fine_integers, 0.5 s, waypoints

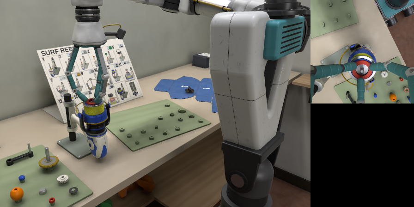R 400 153 204, 1 1 -100, -50 87 1, 28, tips 0 -18 198, 15 13 198, -21 9 199. Camera -204 550 486, 63 -67 -39, -73 -69 1
39996,15342,20354,-8020,30272,165,2785,0,-1831,19777,1491,1346,19823,-2082,870,19945

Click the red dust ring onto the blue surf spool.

40201,15407,20807,-8017,30355,54,1285,0,-457,19508,28,12,19345,153,-128,19267
